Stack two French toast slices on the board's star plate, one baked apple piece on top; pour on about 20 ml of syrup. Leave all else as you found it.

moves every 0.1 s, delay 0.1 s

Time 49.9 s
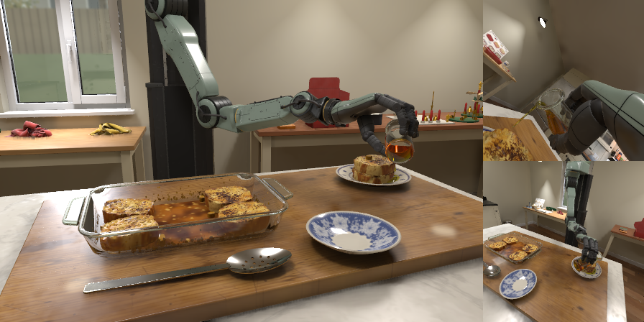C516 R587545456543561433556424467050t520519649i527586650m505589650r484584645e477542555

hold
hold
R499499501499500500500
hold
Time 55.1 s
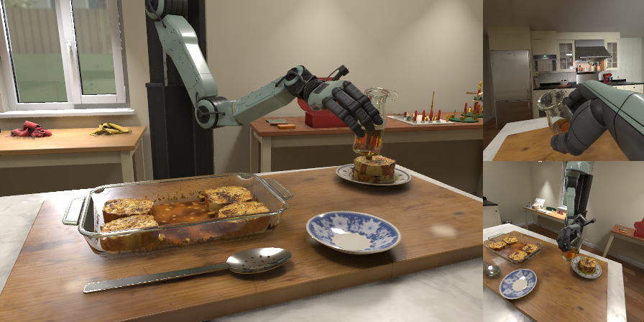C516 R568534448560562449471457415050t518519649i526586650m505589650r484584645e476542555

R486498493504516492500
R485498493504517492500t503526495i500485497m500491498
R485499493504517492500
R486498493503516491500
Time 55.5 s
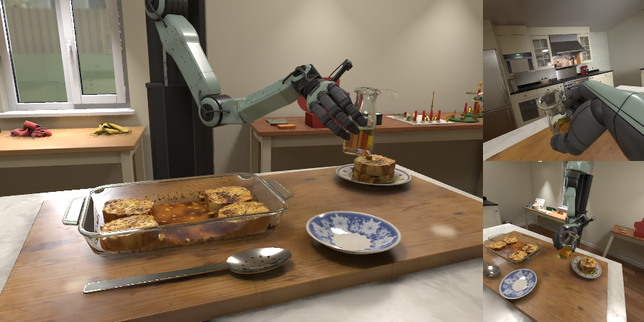C516 R561534444554557438446468422050t519519649i527586650m505589650r484584645e479540554

R486498493504516491500
R486498493504516492500
R486497492504516492500
R485499492504516492500
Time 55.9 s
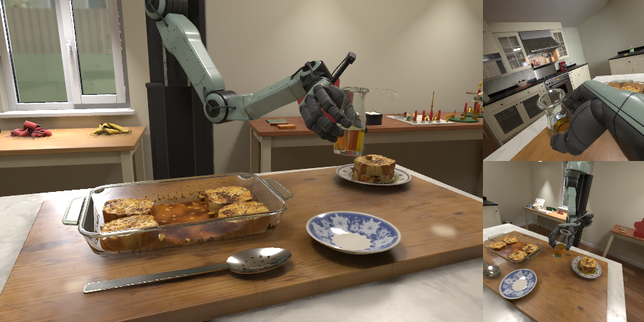C516 R554533441546554429425481437049t519519649i527586650m505589650r484584645e484537552

R485499492505517492500
R486502492506517494500
R487505492506517496500
R487511493506517498500
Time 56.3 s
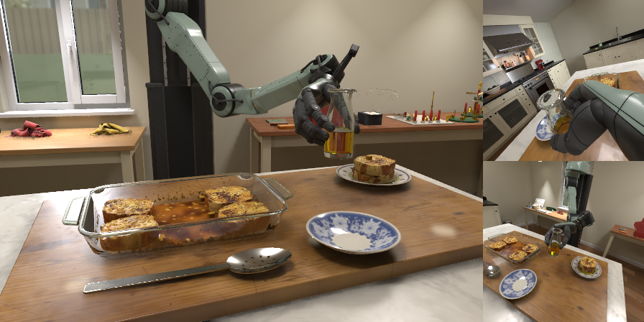C516 R547534437533555423410495458049t519519649i527586650m504589650r484584645e490530547

R488517493506515499500
R492526496505510500500
R496533498503505500500
R498535500
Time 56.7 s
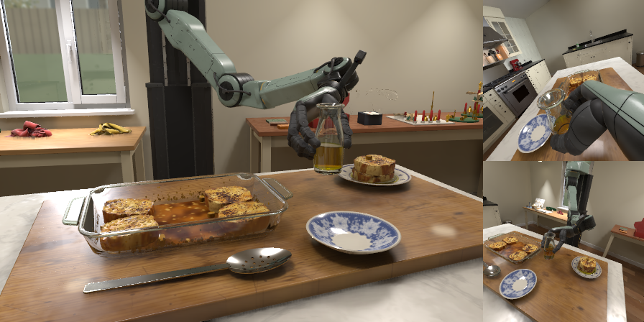C516 R542542433518560422402500478049t519519649i527586650m504589650r484584645e495523541

R499531501
R499522501
R500514501
R500509501
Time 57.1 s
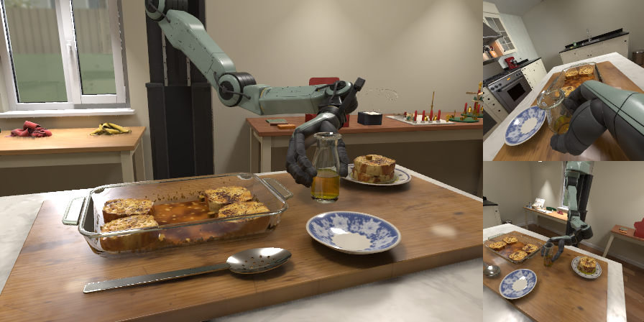C516 R541556433516561422402500479049t519519649i527586650m504589650r484584645e495523541

R500506501
R499503500
hold
hold
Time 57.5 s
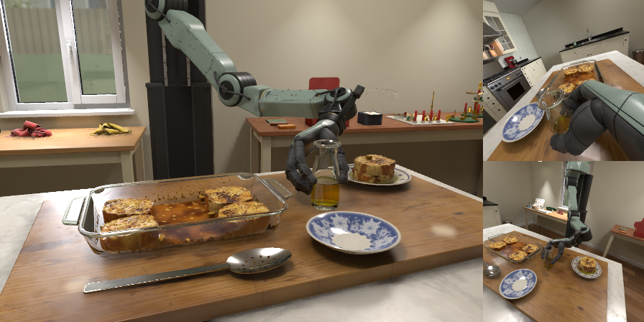C516 R541559433516561422402500479049t520519649i527586650m505589650r484584645e495522541

R500501500t501521496i500488497m501492498
Rt500508499i500495499m500497499r500499500
Rt500499500i500501500m500501500r500501500
hold
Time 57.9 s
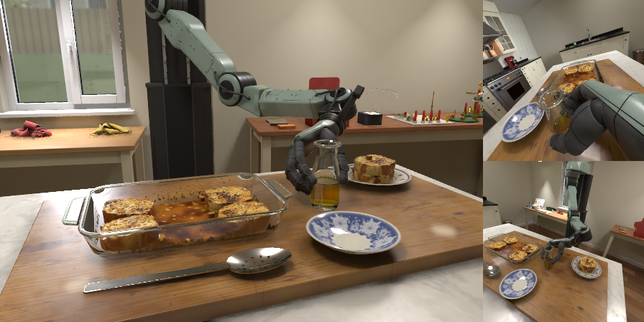C516 R541559433516561422402500479050t520518649i527586650m505589650r484584645e495522541

R500500500i500501500m500501500r500502500
Rt500500499i500501500m500501500
Rt500498500i500503500m500503500r500503500
Rt500495500i500508500m500507500r500508500
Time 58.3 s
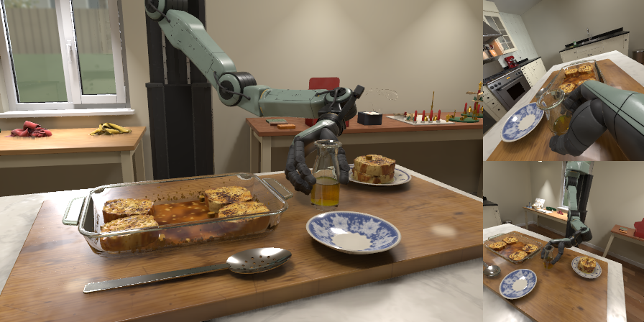C516 R541559433516561422402500479054t520517649i527588650m505590650r484585645e495522541

Rt500492501i500511500m500509500r500514500
Rt500492500i500512500m500510500r500515500
Ri500509500m500507500r500511500
Rt500499500r500506500
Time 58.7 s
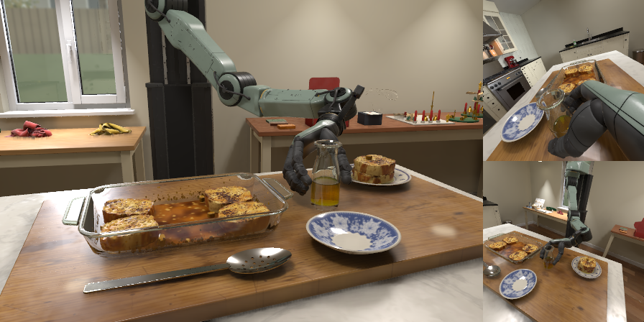C516 R541559433516561422402500479071t520509649i527599650m505599650r484598645e495522541

Rt500501500i500501500r500502500
R499496505t500498500i500503500m501504500r500504500
R497493510t500494500i500506500m501507500r500507500
R497491514t500491500i500510500m500510500r500510500
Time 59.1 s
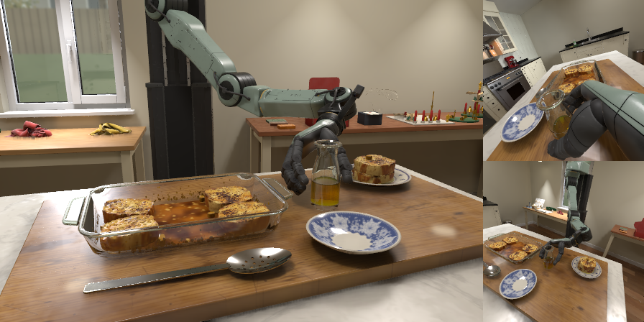C516 R541559434517561422402500479077t520508649i527604650m505604650r484604645e495523541

R497488516t500489500i500511500m500511500r500511500
R496485521498500500500t500489500i500511500m500511500r500511500
R495482527497500499500
R495481528t500496500
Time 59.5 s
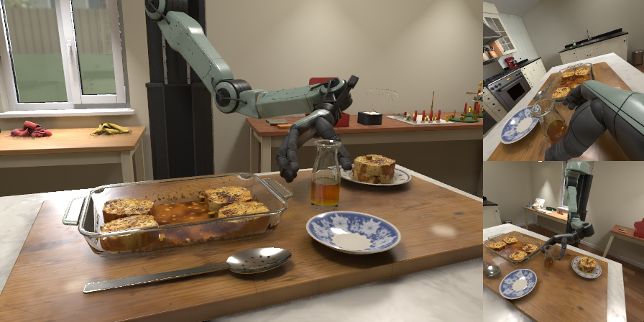C516 R540553442517560422402500479103t520495649i527617650m505617651r483617646e491529547

R495482526498501500500m500501499
R496487519498501500500
R498493511
R500497504
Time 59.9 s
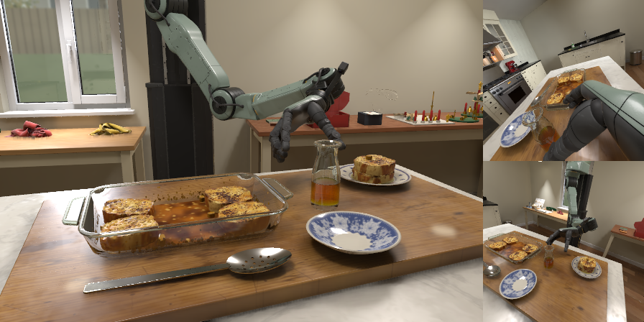C516 R537546453517558420402500479110t520491649i527621650m505620650r483621645e488535554

R500500501
hold
hold
hold
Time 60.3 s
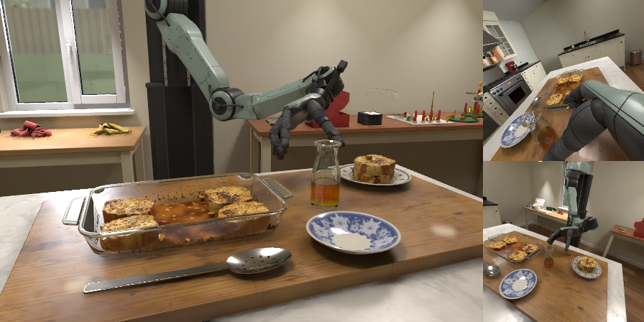C516 R537545454517558420402500479110t520491649i527621650m505620650r483621645e488536554

hold
hold
hold
hold
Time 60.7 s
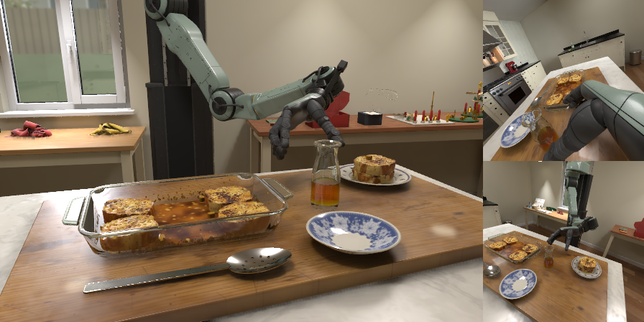C516 R537545454517558420402500479110t520491649i527621650m505620650r483621645e488536554

hold
hold
hold
hold
